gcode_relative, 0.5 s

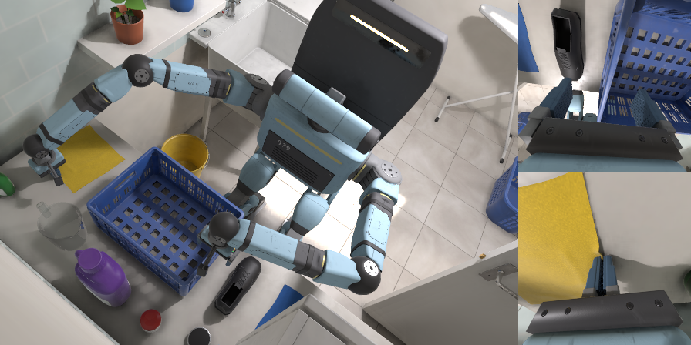R 684 -663 875, -4 0 -100, 99 -11 -4, 3. L 606 -12 1080, 0 0 -100, 0 -100 0, 94. Camera 935 116 2107, -52 -15 -84, -56 80 20

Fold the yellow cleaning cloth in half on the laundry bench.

T1 G91 G1 X-41.9 Y5.3 Z41.9 A-2.4 B-15.4 C0.4 S0.0
